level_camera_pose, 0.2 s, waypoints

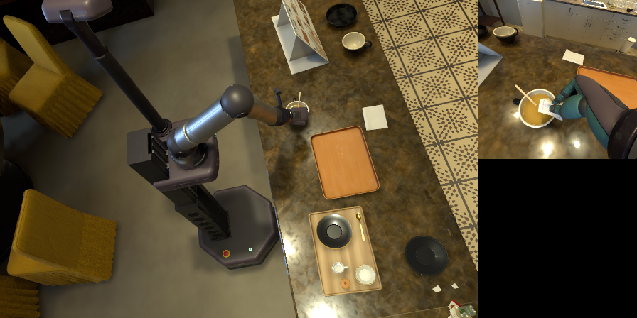R -42 1417 871, -9 88 47, 100 9 3, 0, tips 17 37 126, 17 52 126, 6 45 64, -10 43 57, -22 41 52. Base. Camera 1532, -19 89 42, 98 21 0
R490854468491588547600509503000t500500500i500500500m500500500r500500500l500500500 B500500500

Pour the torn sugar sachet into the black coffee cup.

R489856470489588546599509507000t499512496i501493498m500500502r500499502l500499502
